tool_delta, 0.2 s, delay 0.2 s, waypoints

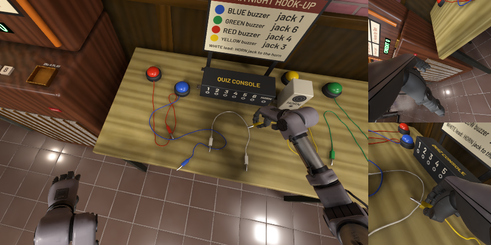R 349 752 322, -13 98 -15, -31 11 94, 10, tips 15 34 124, 22 59 125, 5 59 125, -12 42 56, -27 39 52. L -406 687 17, -40 92 -5, 17 2 -98, 96, tips 15 12 123, 26 -105 124, 5 -106 125, -16 -106 122, -40 -102 103. Base. Camera 818, 0 92 40, 100 0 0

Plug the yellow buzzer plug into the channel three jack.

R543530494499511572490t503527488i499486495m500486494r500500500l500500500 L499500500500500500500 B500500500
